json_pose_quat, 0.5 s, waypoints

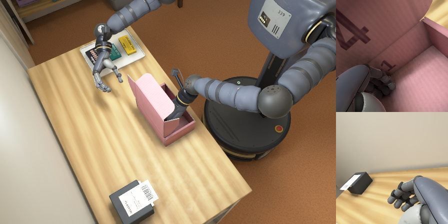R 714 -167 909, -19 89 -42, 98 21 0, 42, tips 15 19 124, 21 76 125, 4 75 125, -13 76 122, -28 78 109. L 588 32 798, 1 -1 -100, -100 -4 -1, 51, tips 13 -14 125, 21 -80 125, 4 -79 125, -12 -80 122, -28 -81 110. Base. Camera 865 504 1891, -24 -41 -88, -85 52 -1
{"right": {"position": [0.714, -0.167, 0.909], "rotation": [0.419, -0.528, -0.657, -0.340], "gripper": 0.042, "thumb": [0.015, 0.019, 0.124], "index": [0.021, 0.076, 0.125], "middle": [0.004, 0.075, 0.125], "ring": [-0.013, 0.076, 0.122], "little": [-0.028, 0.078, 0.109]}, "left": {"position": [0.588, 0.032, 0.798], "rotation": [0.001, -0.720, 0.694, -0.005], "gripper": 0.051, "thumb": [0.013, -0.014, 0.125], "index": [0.021, -0.080, 0.125], "middle": [0.004, -0.079, 0.125], "ring": [-0.012, -0.080, 0.122], "little": [-0.028, -0.081, 0.110]}, "base": [0.000, 0.000, 0.000]}

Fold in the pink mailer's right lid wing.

{"right": {"position": [0.686, -0.127, 0.904], "rotation": [0.409, -0.529, -0.657, -0.349], "ring": [-0.013, 0.075, 0.122]}, "left": {"position": [0.587, 0.035, 0.778], "rotation": [0.010, -0.721, 0.692, -0.009], "gripper": 0.049, "thumb": [0.020, -0.016, 0.126], "middle": [0.004, -0.080, 0.125], "ring": [-0.012, -0.079, 0.122]}}
